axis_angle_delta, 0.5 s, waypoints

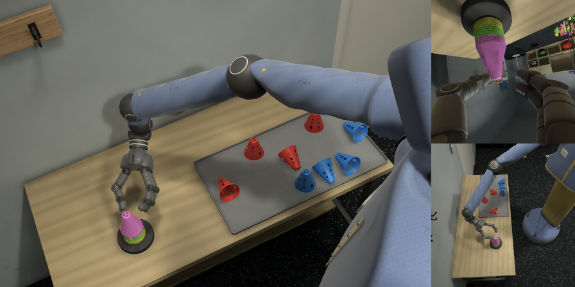R 830 30 161, -45 80 -40, -89 -40 21, 51, tips 0 -37 176, 15 36 178, -15 37 178. Base. Camera 55 487 1570, 39 -45 -80, -82 -57 -8

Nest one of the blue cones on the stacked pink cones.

position: -11.2 -14.9 3.0; rotation: -0.76 -0.46 -0.45 13.1; gripper: 4.9; thumb: 0.0 0.1 0.0; index: 0.0 -0.1 0.0; middle: 0.0 -0.2 0.0
base: 0.0 0.0 0.1
